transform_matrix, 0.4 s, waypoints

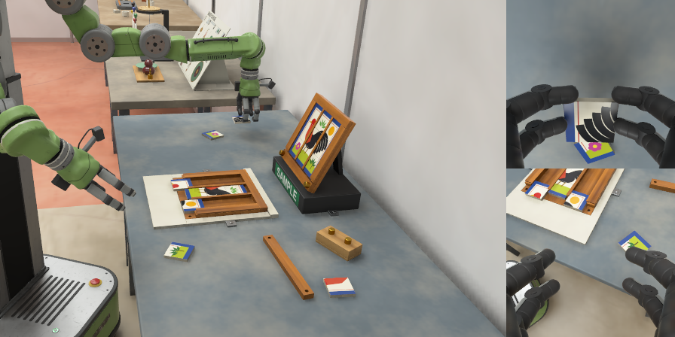R 500 -343 946, 40 58 -71, 82 -57 0, 70, tips 18 -43 146, 18 43 145, -18 43 146, -18 -43 145. L 602 420 857, 1 1 -100, 45 -89 0, 29, tips 18 26 130, 18 -19 129, -18 -31 132, -18 32 132. Base. Camera 994 -1252 1510, -19 88 -44, 97 24 7
right matrix: 0.406 0.822 0.399 0.500 0.582 -0.569 0.581 -0.343 0.705 -0.003 -0.710 0.946; gripper: 0.070; thumb: 0.018 -0.043 0.146; index: 0.018 0.043 0.145; middle: -0.018 0.043 0.146; ring: -0.018 -0.043 0.145
left matrix: 0.895 0.447 0.008 0.602 0.447 -0.895 0.005 0.420 0.009 -0.001 -1.000 0.857; gripper: 0.029; thumb: 0.018 0.026 0.130; index: 0.018 -0.019 0.129; middle: -0.018 -0.031 0.132; ring: -0.018 0.032 0.132
base: 0.000 0.000 0.000

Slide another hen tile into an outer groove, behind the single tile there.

right matrix: 0.406 0.822 0.399 0.500 0.582 -0.569 0.580 -0.344 0.704 -0.003 -0.710 0.945; thumb: 0.018 -0.043 0.145; middle: -0.018 0.042 0.145; ring: -0.018 -0.042 0.145
left matrix: 0.997 -0.073 0.001 0.585 -0.073 -0.997 0.004 0.350 0.000 -0.004 -1.000 0.881; gripper: 0.037; thumb: 0.018 0.027 0.130; index: 0.018 -0.026 0.130; middle: -0.018 -0.022 0.129; ring: -0.018 0.022 0.129
